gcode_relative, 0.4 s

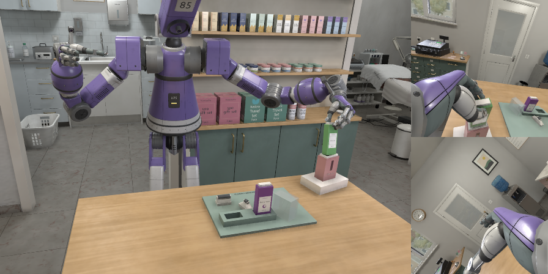R 402 -271 1334, 45 89 -4, 89 -45 3, 96, tips 15 -12 123, 21 106 124, 4 106 125, -13 107 122. L 403 585 1093, 38 -60 -70, -90 -41 -14, 19, tips 14 -28 124, 24 -62 125, 7 -63 125, -10 -44 56. Base. Camera 1441 -12 1438, -93 11 -35, 11 99 3

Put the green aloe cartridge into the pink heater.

T2 G91 G1 X21.4 Y-2.0 Z-6.6 A-0.3 B7.5 C-2.0 S4.5
